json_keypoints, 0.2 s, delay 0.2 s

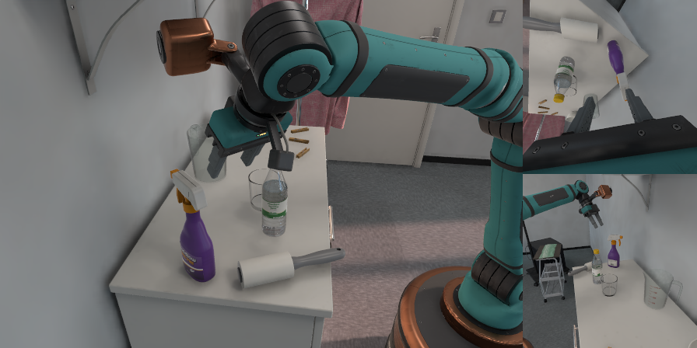R 223 797 1144, 52 9 -85, -16 99 1, 55. Camera -231 998 1413, 75 -43 -51, -49 -87 0
{"arm": {"points": [160.2, 786.0, 1245.4, 228.8, 760.2, 1143.2, 216.7, 834.3, 1144.0]}}

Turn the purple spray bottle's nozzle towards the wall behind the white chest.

{"arm": {"points": [180.2, 823.3, 1228.4, 260.8, 800.3, 1134.6, 246.7, 874.0, 1134.4]}}
